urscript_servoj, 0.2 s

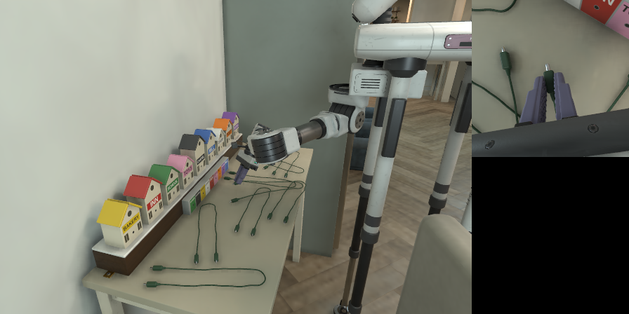R joints -60 88 108 136 -51 -96 -125, 636 42 53, 34 36 -87, 73 -68 0, 12. Torso joints 666. Base. Camera 257 1086 642, 32 -86 -40, -94 -34 -3
servoj([-1.0548, 1.5314, 1.8793, 2.3663, -0.8878, -1.6816, -2.1757])
rq_move(228)
set_torso([0.666])
set_base([0.000, 0.000, 0.0000])

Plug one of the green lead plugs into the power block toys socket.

servoj([-1.0972, 1.6006, 1.8588, 2.4084, -0.8772, -1.5311, -1.9399])
rq_move(254)
set_torso([0.665])
